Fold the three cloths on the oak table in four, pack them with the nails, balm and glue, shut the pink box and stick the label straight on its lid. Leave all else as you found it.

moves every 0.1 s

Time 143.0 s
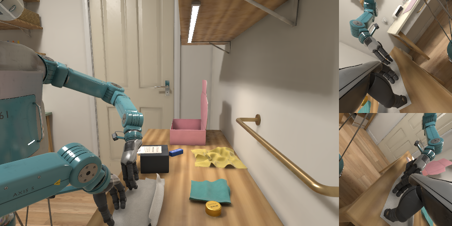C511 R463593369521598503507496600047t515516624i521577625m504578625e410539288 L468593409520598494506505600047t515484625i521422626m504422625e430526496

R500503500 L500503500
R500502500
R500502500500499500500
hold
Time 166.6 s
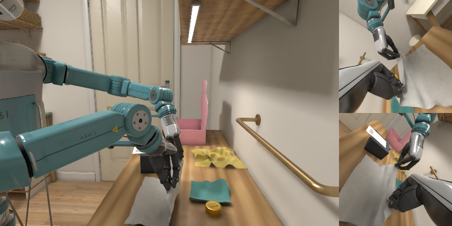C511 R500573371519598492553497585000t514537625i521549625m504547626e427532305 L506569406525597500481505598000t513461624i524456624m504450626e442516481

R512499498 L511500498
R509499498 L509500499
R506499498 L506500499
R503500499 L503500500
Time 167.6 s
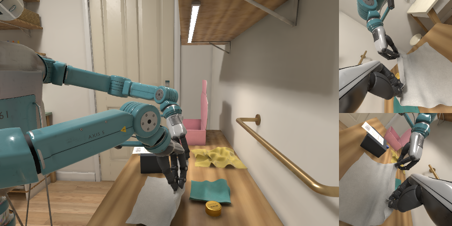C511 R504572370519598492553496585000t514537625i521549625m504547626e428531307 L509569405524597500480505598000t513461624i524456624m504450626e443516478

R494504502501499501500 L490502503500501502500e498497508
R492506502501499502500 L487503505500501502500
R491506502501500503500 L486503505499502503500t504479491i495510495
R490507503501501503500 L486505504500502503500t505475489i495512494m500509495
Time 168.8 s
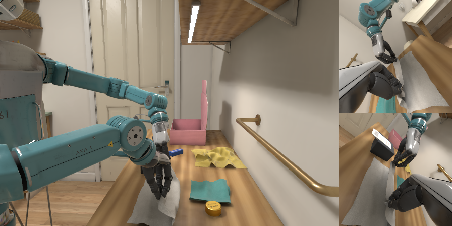C511 R493581374512599496554497584000t514537625i521549625m504547626e424536305 L494576409515599498485504599000t512460624i521454624m503450626e438519487

R492508501501501502500 L490511502500501503500
R493508501501501502500 L490512502500502503500
R493509501 L491512503
R493509502501500502500 L491512503500501502500t505477491i496512494m501509495
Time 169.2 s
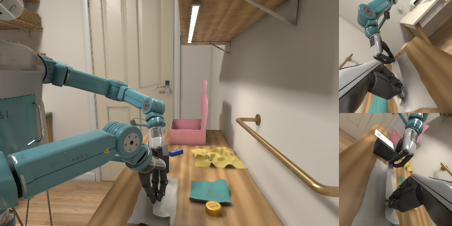C511 R489585374509600497554497584000t514537625i521549625m504547626e422538304 L489582410512599498487504599000t512460624i523455624m504450626e437522488

R493509501 L492513502501501502500t506474488i495515492m501510494
R494509501501501501500 L493513501501501502500t506470485i496518490m501512493
R494508501501501501500 L493512501500501502500t506477490i498515493m502510495
R494507501 L494511501500501502500t505482493i498511495m500508496
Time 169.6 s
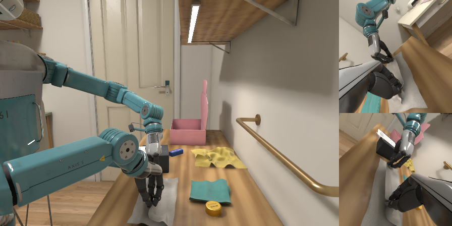C511 R486588375507600499555497583000t514537625i521549625m504547626e421540304 L486587411508600498488503599000t513459624i521454624m506449626e436524488

R496505501500500501500 L496508501
R498503500 L497506500500501501500
R499502500
Lt505477490i496512494m502509495
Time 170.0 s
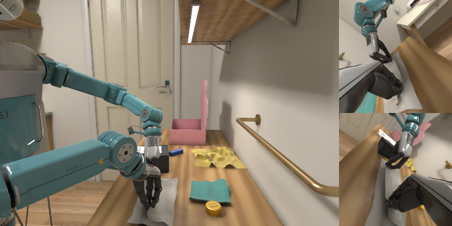C511 R485590375506600499555497583000t514537625i521549625m504547626e420541304 L484590411507600498489503599000t512460624i524455624m503450626e435525488

Lt506473488i495514492m502510494
Lt506470485i496518490m501512493
Lt505477490i498515493m500510495
Lt504483493i498511495m498508496
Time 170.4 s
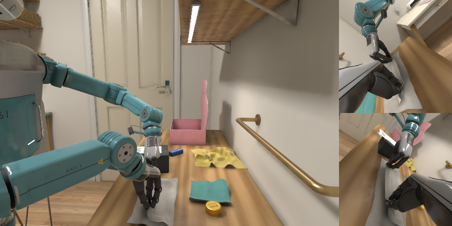C511 R485590375506600499555497583000t514537625i521549625m504547626e420541304 L484590411507600498489502599000t513458624i521454624m507449626e435525488

hold
Lt505482493i498511495
hold
hold
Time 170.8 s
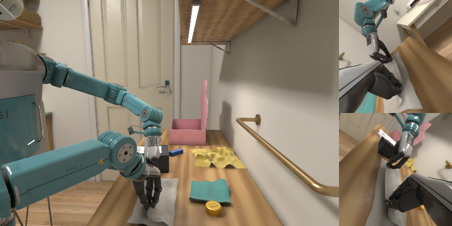C511 R485590375506600499555497583000t514537625i521549625m504547626e420541304 L484590411507600498489502599000t512459624i521454624m503450626e435525488

hold
R499500500 L499501500
R498501500 L497502500
R496502500 L495502500
R495503500 L495503500e500497503
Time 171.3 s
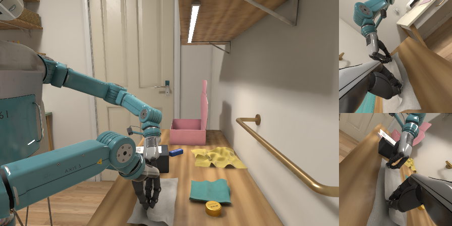C511 R484590375506600499555497583000t514537625i521549625m504547626e420541303 L483590411507600498489503599000t512459624i521454624m503450626e435526489

R495504500 L494503500
R495504500 L494503500
R494504500 L495504501
R494504500 L495504501
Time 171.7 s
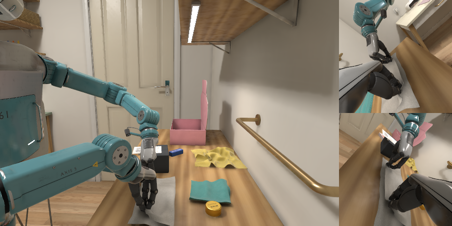C511 R482592375506600499555497583000t514537625i521549625m504547626e418542303 L481592411507600498489502599000t512459624i521454624m503450626e435525490

R496504500 L496503500
R497504500 L497502500
R497504500 L499502500
hold
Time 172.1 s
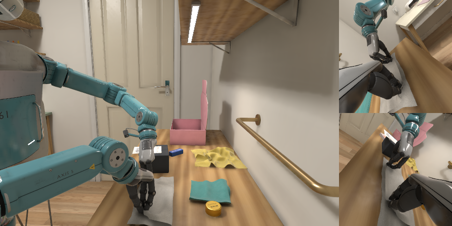C511 R481593376507600499555497583000t514537625i521549625m504547625e417543302 L480593411507600498489502599000t512459624i521454624m503450626e434526490

R499503500500500501500 L500501500
R499503500 L500500500
hold
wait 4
R499503498t502508497i500495498m500500499 Lt505485494i499508496m501506496
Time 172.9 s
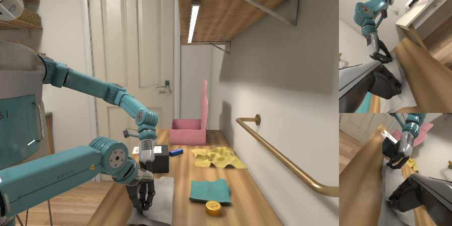C511 R480593376506600499555497583000t514537625i521549625m504547625e417543302 L480593411507600498489503599000t512459624i521454624m503450626e434526490

R498503497t501496499i501509501m500513501 L500500501t504495498i500498500m501498498
R497502497t501484499i501520501m500527502 Lt504506500i500487501m501490499
R497502497t501480500i500525500m500522501 Lt504509501i500484501m501489500
R498501497i500524499m500519498 Lt504510501i500485500m501490500
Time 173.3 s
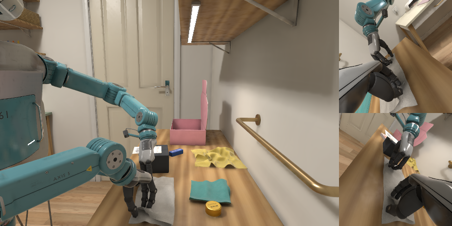C511 R479593374506600499555497583032t515523624i521570626m504570626e417543301 L480593411507600498489502599010t515466624i521441625m504440625e434526490

R499501497i499518498m500514498 Li500493500m500496500
R499501497t500495500i500508499m500506499 L500500501t500502500i500499500m500499500
R498501497t500496500i500499501m500500501
R498501497t500496500i500495501m500497501
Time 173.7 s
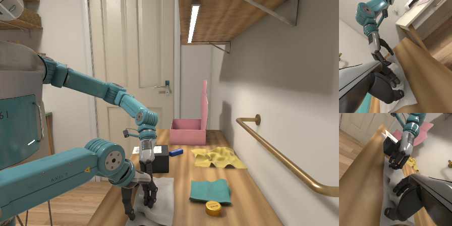C511 R479593373506600499555498583047t515518624i521580625m504578625e416543300 L480593412507600498489502599017t515469624i521438625m504437625e434526491

R498501497t500501500i500499500m500501500
R498501497t500508500i500498500m500500499 L500500501
R498501497t501512499i500496500m500499500
R498501497t501513498i500494500m500497500
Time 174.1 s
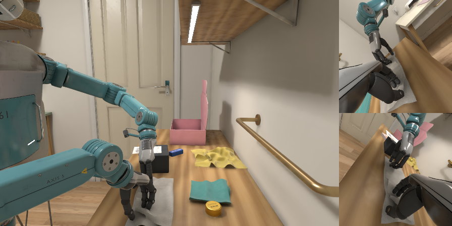C511 R478594372506600499555498583036t515526624i521575625m504578625e415543299 L480593412507600498489502599017t515469624i521438625m504437625e434526491

R498501498t501508499m500497500
R498500498t500503500m500497500
R498500498t500499501i500499500 L500500501
R499500498m500498500
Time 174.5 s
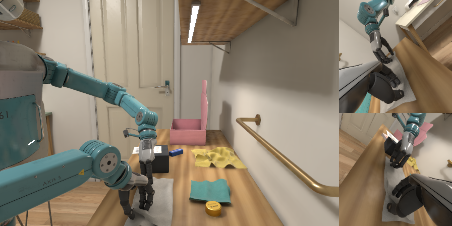C511 R477594371506600499555498583028t516531623i521573625m504574625e414543298 L480593412507600498489502599017t515469624i521438625m504437625e434526491

Rt499498501
hold
Rm500499500
hold
hold
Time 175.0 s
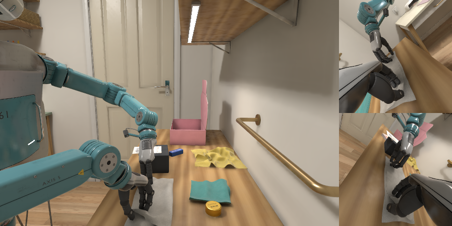C511 R477594371506600499555498583028t515530624i521573625m504573625e414543297 L480593412507600498489502599017t515469624i521438625m504437625e434526491

R500498500 L500497500
R500494500 L500493500
R500489500t500499500 L500489500
R500486500t500489500i500502500m500502500 L500486500500499500500
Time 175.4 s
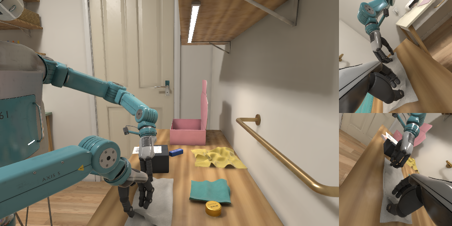C511 R477590371506600499555498583030t515528624i521573625m504573625e415542297 L480590412507600498489502599017t515469624i521438625m504437625e434524492

R501485500501501500500t500488500i500504500m500504500 L500486500500496501500
R501486500501502501500t500491500i500503500 L500487499499492501500
R501488500501502501500 L500489498499488502500
R501490500501502502500 L500491498499485502500
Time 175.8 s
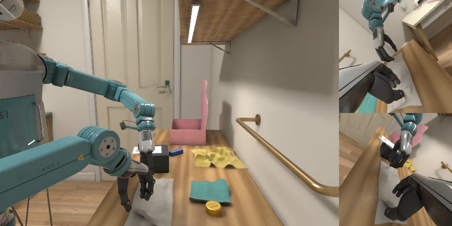C511 R477585371505600500557497582044t515518624i521576625m504576625e415541296 L480584412505600498476503597017t515469624i521438625m504437625e433522494

R502491500501503502500 L500492498500484503500
R502492500501503502500 L500493498500484503500
R502494500500503502500 L500494497499486502500
R502495500500503501500 L499496497499488502500
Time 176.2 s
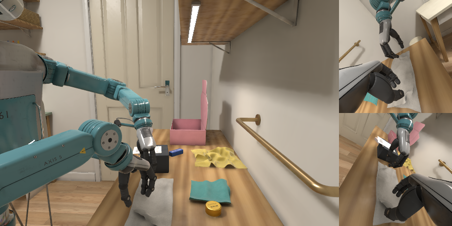C511 R478582371502600501561498579044t515518624i521576625m504577625e417539296 L479581411502600498455502589017t515469624i521438625m504437625e433521495

R502497500 L499498498500491502500
R501499499501501501500 L500499498500493501500e501498499
R501500499
hold
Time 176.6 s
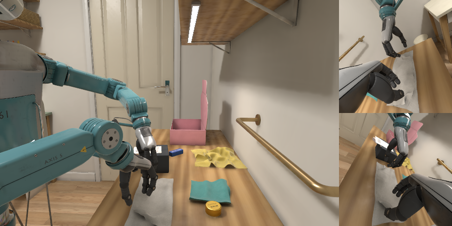C511 R478581371501600502562498578044t515518624i521576625m504577625e417539297 L479581410501600498448502585017t515469624i521438625m504437625e433520495

R500500501
hold
hold
R502500502 L500500501500498500500t500495500i500504500m500504500
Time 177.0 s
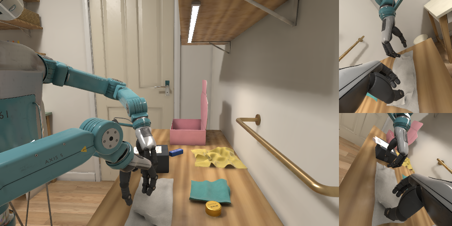C511 R478581371501600502562498578044t515518624i521576625m504577625e417539297 L479581410501600498448502585016t515469624i521438625m504438625e433520495

R504501504 L500500501499495499500
R506502506500499500500 L501501502499491499500t500495500i500504500m500505500
R507503508500498500500 L501502503499489499500t500495500i500504500m500505500
R508503509500497500500 L501502504499488499500t500496500i500504500m500505500
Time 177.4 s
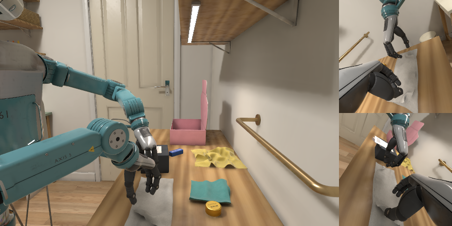C511 R481582374501600502561498580044t515518624i521576625m504577625e419539300 L480582411502600497437504578004t515463624i521443625m504444625e432522496

R508504509 L501503504499487499500t500496500i500505500m500505500
R509504508500498499500 L501503503499486498500t500495500i500505500m500505500
R508505508500498499500 L501505502499486498500t500499500i500501500m500501500
R507506507500497500500 L501505502498486498500t501489496i500507497m500504498
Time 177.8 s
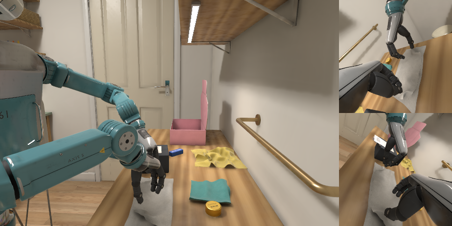C511 R484584377501600502558498582044t515518624i521576625m504577625e421539304 L480583412505600496423506563000t515459625i521447625m504448625e430526496

R506507507 L502506503498485499500t503476489i499516493m500508496
R505507507500498500500 L501506503499485499500t503472486i498519491m501509495
R504507506 L501507502499485498500t502482492i497513495m501505498
R504508505500499500500 L501508502499486498500t501492497i496507497m500501499e498511495
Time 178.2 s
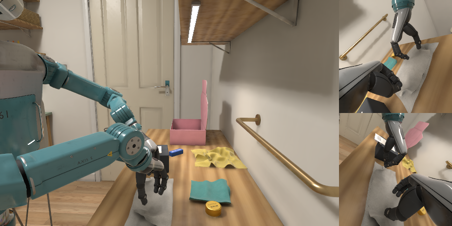C511 R487587380501600502556498583044t515518624i521576625m504577625e423540308 L481586413508600495411509545000t515453622i522448626m505451624e428531495

R503510505e503500505 L501510502499486498500t500501500i499502499m499499501e498511493
R502510504 L501511502500486497500t500502500i500501499m499498501e497513492
R502509503 L501512501500486497500
R501509502 L501511501500488498500
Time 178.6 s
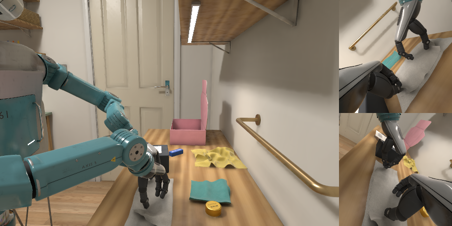C511 R487591382501600502555498583044t515518624i521576625m504577625e424540310 L482591414512599497404513526000t515456623i522447625m504450625e427537492

R501508502 L501510501500491499500
R501506502 L500508501500493499500t501493497i500506498m500501499
R500504501 L500506501500495499500t503479490i499515493m501507496
R500503500 Lt505467480i497524487m501511493
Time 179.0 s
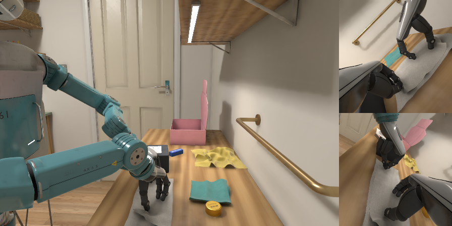C511 R488593382501600502555498583044t515518624i521576625m504577625e424541312 L482593415514599498402514517000t515451621i525452624m504451624e426540489

Lt505468481m501511494
Li495518490
Li496519489
Lt506471482
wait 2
L499500501
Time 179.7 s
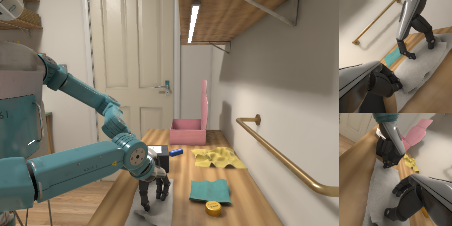C511 R488593382501600502555498583044t515517624i521576625m504577625e424541312 L482593415514599498402514517000t515450621i522453623m507450624e426540489

L498500502
L497500503
L496500504
L495500504
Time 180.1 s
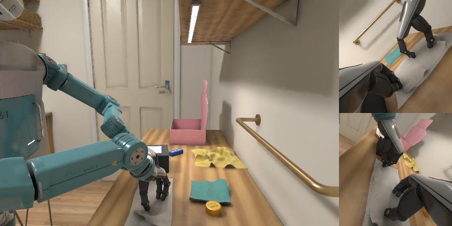C511 R488593382501600502555498583044t515517624i521576625m504577625e424541312 L480593416514599498402514517000t515450621i522453623m507450624e425540490

L495500505
L495500505
L495500504
L495501504
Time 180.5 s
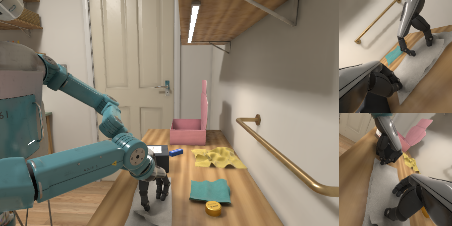C511 R488593382501600502555498583044t515517624i521576625m504577625e424541312 L478593418514599498402514517000t515450621i522453623m507450624e423540492

L495501505
L495500505
L496500504
Rt501499500 L497500502
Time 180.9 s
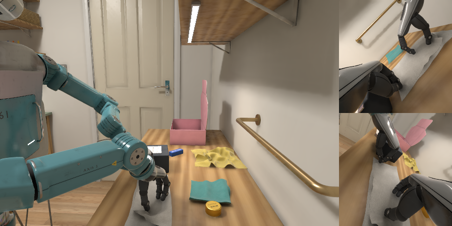C511 R488593382501600502555498583044t515517624i521576625m504577625e424541312 L476593420514599498402514517000t515450621i522453623m507450624e422540494

Rt501499500 L498501502
Rt501499501 L499500501
hold
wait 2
L501498499500501501500
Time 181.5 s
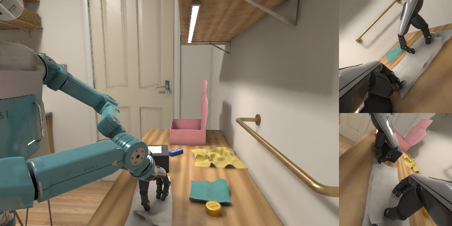C511 R488593382501600502555498583044t515517625i521576625m504577625e424541312 L476593420514599498402514517000t515450621i522453623m507450624e421540495

L501495499500502502500t504481490i497513493m498507496
L502491498501504503500t501500499i499500498m497498499
L502488498501505503500t500515503i499488502m498491501e508488502
L502487497501506504500t501517504i499488502m499490502
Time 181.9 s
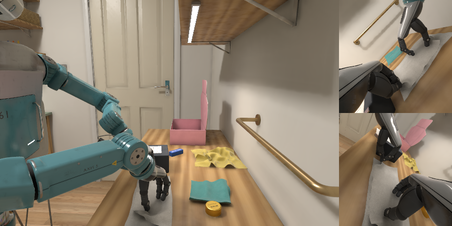C511 R488593382501600502555498583044t515517625i521576625m504577625e424541312 L476590419510599498403510522000t514450620i522449623m504448623e423537495

Rt501500499 L502487497501506504500
L502488497501505504500m500496501
L501489498500505503500
L501492499500504502500
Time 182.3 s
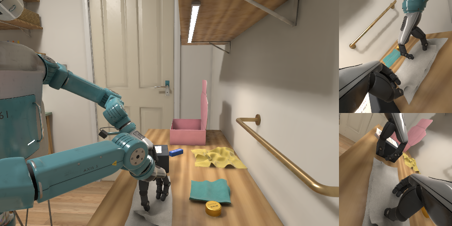C511 R488593382501600501555498583044t515517624i521576625m504577625e424541312 L477586418505600499404505529011t515466624i521440625m504440625e426533496

L501495499
L501498499500501501500
hold
Rt500499500
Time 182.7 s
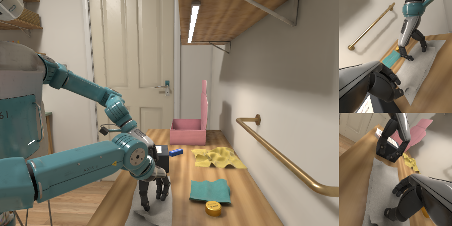C511 R488594382501600502555498583044t515517624i521576625m504577625e424541312 L477584418503600499405504532011t515466624i521440625m504440625e427532496

hold
Rt500500501
R500499500t500504500i500495500m500496500
R500497500
R500493499t500505500m500496500
R500489499t500505500i500497500m500499500
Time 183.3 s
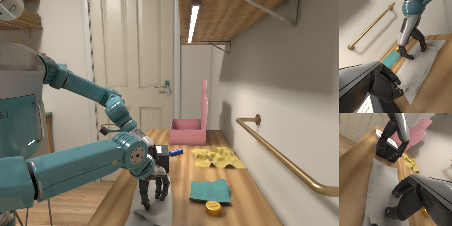C511 R488592382501600502555498583036t515521624i521571625m504573625e424541311 L477584418503600498405504532011t515466624i521440625m504440625e427532496

R500487499t501520495i500487497m500494498
R499487499t503533488i499478493m500488496
R498489496t500499501i500500501m500500501
R496493492t499483505i501512503m500504502
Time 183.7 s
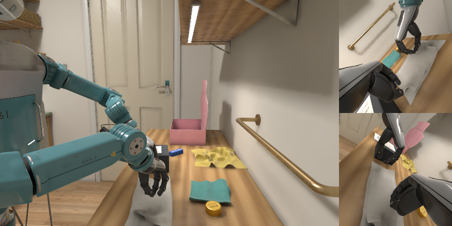C511 R487587381501600502555498583003t517543619i520557622m504565623e424539309 L477584418503600498405504532011t515466624i521440625m504440625e427532496

R495497490
R494499489i500506501
R494499488
R494500488
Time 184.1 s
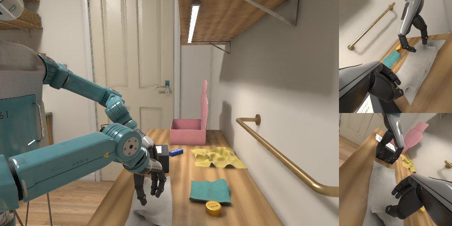C511 R485586377501600502555498583032t515524624i521570625m504570625e422539304 L477584418503600498405504532011t515466624i521440625m504440625e427532496

R494500488
R494500489
R495501489
R495503491
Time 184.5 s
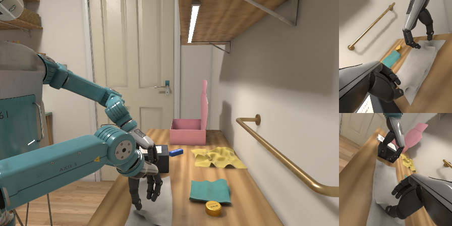C511 R483586372501600502555498583032t515523625i521570626m504570625e419539300 L477584418503600498405504532011t515466624i521440625m504440625e427532496

R496506493
R498510496
R499512499
R500511500
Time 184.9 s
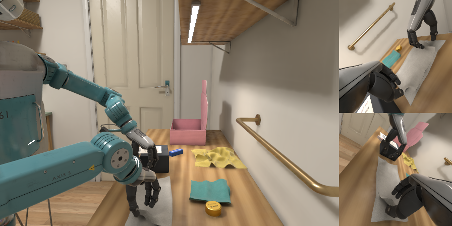C511 R482589370501600502555498583032t515523625i521570626m504570625e417540299 L477584418503600498405504532011t515466624i521440625m504440625e427532496

R500509500
R500506500
R500504500
hold
